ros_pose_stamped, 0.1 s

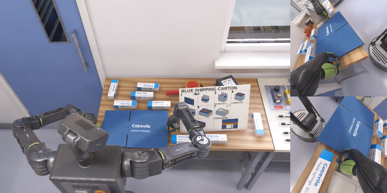R 441 -395 859, -8 -43 -90, 15 89 -44, 0, tips 33 78 94, 28 105 123, 6 40 64, -10 38 59, -22 37 54. L 454 163 838, -2 11 -99, -16 98 11, 0, tips 33 -78 95, 27 -99 124, 5 -40 64, -10 -38 59, -22 -38 55. Base. Camera -437 -349 2331, 61 10 -79, 7 -100 -7
right_pose: {position: {x: 0.4415, y: -0.3950, z: 0.8587}, orientation: {x: -0.084, y: -0.971, z: 0.222, w: 0.023}}
right_gripper: {position: 0.0000}
right_thumb: {thumb_x: 0.0326, thumb_y: 0.0780, thumb_z: 0.0940}
right_index: {index_x: 0.0276, index_y: 0.1045, index_z: 0.1232}
right_middle: {middle_x: 0.0056, middle_y: 0.0402, middle_z: 0.0641}
right_ring: {ring_x: -0.0096, ring_y: 0.0381, ring_z: 0.0590}
right_little: {little_x: -0.0218, little_y: 0.0375, little_z: 0.0543}
left_pose: {position: {x: 0.4539, y: 0.1629, z: 0.8378}, orientation: {x: 0.083, y: -0.995, z: -0.054, w: 0.004}}
left_gripper: {position: 0.0000}
left_thumb: {thumb_x: 0.0331, thumb_y: -0.0780, thumb_z: 0.0946}
left_index: {index_x: 0.0270, index_y: -0.0988, index_z: 0.1241}
left_middle: {middle_x: 0.0054, middle_y: -0.0403, middle_z: 0.0641}
left_ring: {ring_x: -0.0096, ring_y: -0.0380, ring_z: 0.0591}
left_little: {little_x: -0.0219, little_y: -0.0375, little_z: 0.0548}
base: {forward: 0.0000, left: 0.0000, turn_left: 0.000}

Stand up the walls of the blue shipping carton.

right_pose: {position: {x: 0.4423, y: -0.3894, z: 0.8688}, orientation: {x: -0.084, y: -0.972, z: 0.217, w: 0.024}}
right_gripper: {position: 0.0001}
right_thumb: {thumb_x: 0.0325, thumb_y: 0.0780, thumb_z: 0.0940}
right_index: {index_x: 0.0305, index_y: 0.1190, index_z: 0.1172}
right_ring: {ring_x: -0.0096, ring_y: 0.0381, ring_z: 0.0589}
right_little: {little_x: -0.0216, little_y: 0.0372, little_z: 0.0547}
left_pose: {position: {x: 0.4525, y: 0.1581, z: 0.8292}, orientation: {x: 0.083, y: -0.996, z: -0.024, w: 0.002}}
left_thumb: {thumb_x: 0.0331, thumb_y: -0.0779, thumb_z: 0.0946}
left_index: {index_x: 0.0290, index_y: -0.1203, index_z: 0.1166}
left_middle: {middle_x: 0.0054, middle_y: -0.0403, middle_z: 0.0640}
left_ring: {ring_x: -0.0097, ring_y: -0.0381, ring_z: 0.0590}
left_little: {little_x: -0.0212, little_y: -0.0371, little_z: 0.0548}
base: {forward: -0.0002, left: 0.0000, turn_left: 0.000}
